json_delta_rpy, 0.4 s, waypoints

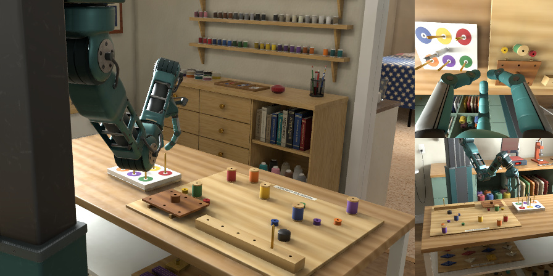R 562 104 990, 0 0 -100, -75 -66 0, 16, tips 0 -17 152, 14 8 152, -14 8 152. Base. Camera -633 -582 1404, 88 39 -27, 42 -91 2

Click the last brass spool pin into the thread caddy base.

{"arm": {"position": {"x": -58.4, "y": -135.1, "z": -7.9}, "rotation": {"roll": -0.3, "pitch": 0.1, "yaw": -18.3}, "thumb": {"thumb_x": 0.0, "thumb_y": 0.7, "thumb_z": 0.3}, "index": {"index_x": 0.0, "index_y": 0.3, "index_z": 0.0}, "middle": {"middle_x": 0.3, "middle_y": -0.3, "middle_z": 0.1}}, "base": {"forward": -0.1, "left": 0.0, "turn_left": 0.0}}
